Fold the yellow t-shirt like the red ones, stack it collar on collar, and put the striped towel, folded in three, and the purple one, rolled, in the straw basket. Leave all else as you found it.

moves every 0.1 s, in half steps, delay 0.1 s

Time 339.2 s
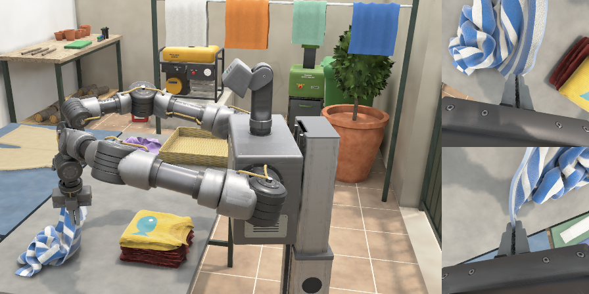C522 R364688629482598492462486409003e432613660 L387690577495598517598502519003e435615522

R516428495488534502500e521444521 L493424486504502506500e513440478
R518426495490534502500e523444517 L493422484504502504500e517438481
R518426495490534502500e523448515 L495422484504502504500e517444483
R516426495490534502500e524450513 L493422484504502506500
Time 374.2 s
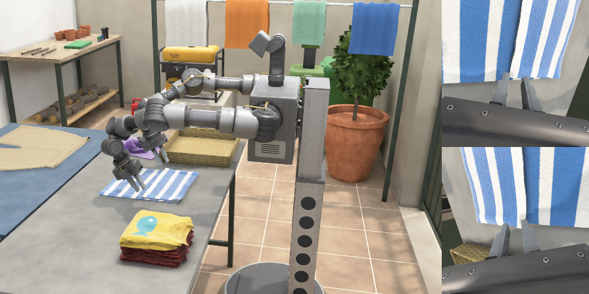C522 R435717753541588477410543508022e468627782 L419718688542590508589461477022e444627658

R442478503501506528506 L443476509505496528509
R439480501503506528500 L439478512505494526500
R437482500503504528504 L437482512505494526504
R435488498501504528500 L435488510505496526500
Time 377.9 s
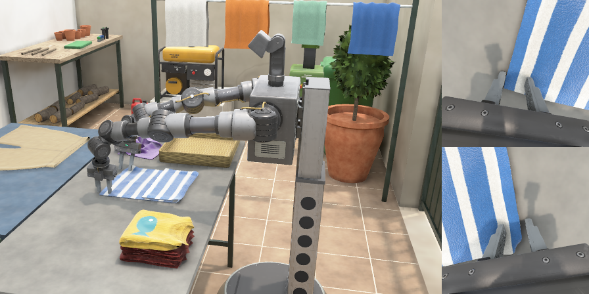C522 R391728752487595471402493521036e469650773 L380728697498598518599505484035e446645674

R500506498
L500506500
R500506498500500500489 L500506500500500500490
hold
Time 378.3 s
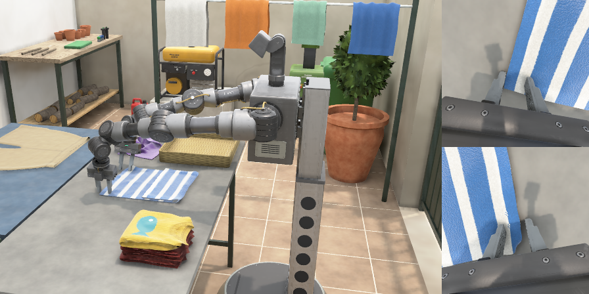C522 R391728752487595471402493521033e469650772 L380728698498598518599505484035e446646674

L500508500
R498506500500500500497 L498508500500500500492
R496506501500500500490 L498506500
R496506501
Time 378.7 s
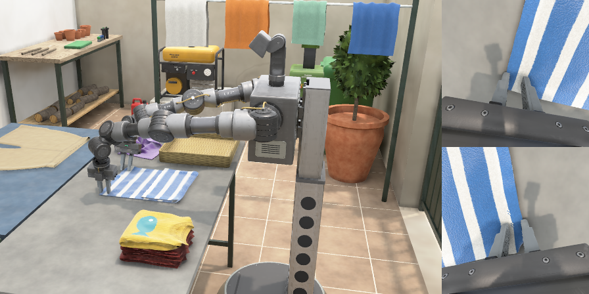C522 R391728752487595471402493520015e469651772 L380728698498598518599504484022e446646674

R498506500500500500509
hold
hold
R498506500 L496508501500500500503
R500508500500500500490 L498506500500500500490
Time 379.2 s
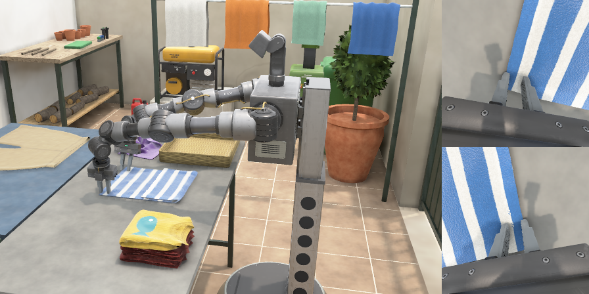C522 R391728752487595471402493520023e469651772 L380728698499598518599504484022e446646674

L498506500
hold
L498506500500500502497
R498508500500500500497
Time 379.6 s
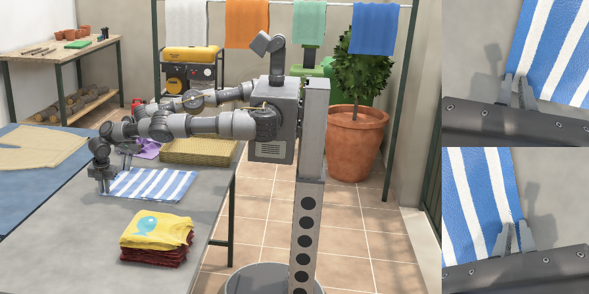C522 R391728752487595471402493520014e469651772 L380728698499598518599504484011e446646674

hold
R498508500500500500495 L496508501500500500495
R498508500500500500495 L496508501500500500495
R498508500500500500495
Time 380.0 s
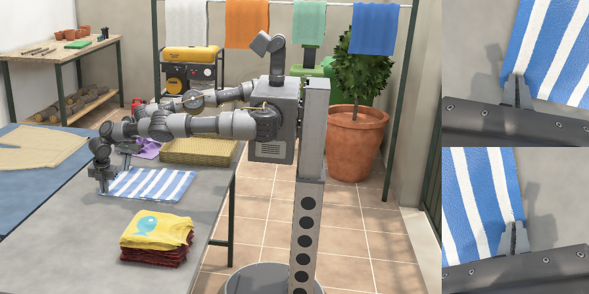C522 R391728752487595471402493520003e469651772 L380728698498598518599505484001e446646674

L498506500
hold
R498508500 L498508500
hold
